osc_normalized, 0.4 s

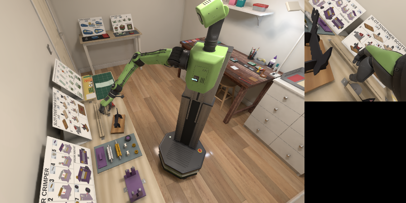R 362 -627 72, 20 -14 -97, 94 -24 23, 38, tips 14 20 124, 24 73 125, 6 73 125, -10 40 66. Base. Camera 867 105 940, -63 -36 -69, -49 87 0

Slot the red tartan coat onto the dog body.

[-0.469, -0.181, 0.020, 0.299, 0.085, 0.097, 0.20, 0.000, 0.000, 0.000, 0.000, 0.000, 0.000, 0.000, 0.000, 0.000, 0.000, 0.000, 0.000, 0.000, 0.000, 0.000]
